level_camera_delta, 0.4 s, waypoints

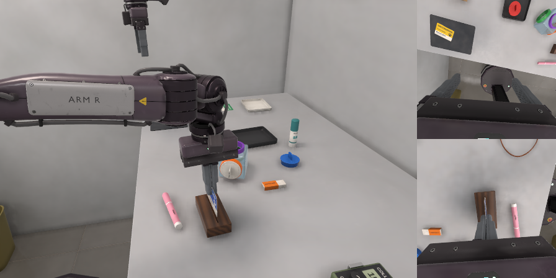R -8 358 462, 2 100 -6, -96 1 -26, 0. L -214 131 878, 0 100 -6, 32 -6 -95, 110. Base. Camera 446, -2 46 89, 100 4 0

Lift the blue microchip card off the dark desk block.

R488465515512495491500 L501501492487505499500
